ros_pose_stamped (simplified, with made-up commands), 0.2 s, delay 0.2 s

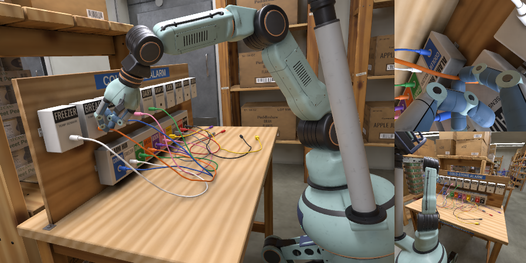R 534 334 215, 58 0 -82, 82 2 58, 14, tips 0 27 101, 9 2 141, -9 2 141. Base. Camera 43 893 371, 37 -89 -26, -93 -36 -8
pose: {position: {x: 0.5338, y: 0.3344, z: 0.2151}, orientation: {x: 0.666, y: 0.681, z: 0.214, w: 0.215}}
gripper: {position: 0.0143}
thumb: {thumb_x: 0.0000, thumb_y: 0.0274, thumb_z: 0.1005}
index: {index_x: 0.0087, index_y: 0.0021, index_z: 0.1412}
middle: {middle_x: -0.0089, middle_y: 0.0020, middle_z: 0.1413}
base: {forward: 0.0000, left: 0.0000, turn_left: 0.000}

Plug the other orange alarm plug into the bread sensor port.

pose: {position: {x: 0.5643, y: 0.3346, z: 0.2202}, orientation: {x: 0.666, y: 0.681, z: 0.214, w: 0.216}}
gripper: {position: 0.0037}
thumb: {thumb_x: 0.0000, thumb_y: 0.0274, thumb_z: 0.0996}
index: {index_x: 0.0078, index_y: 0.0051, index_z: 0.1418}
middle: {middle_x: -0.0080, middle_y: 0.0056, middle_z: 0.1417}
base: {forward: -0.0003, left: 0.0000, turn_left: 0.001}
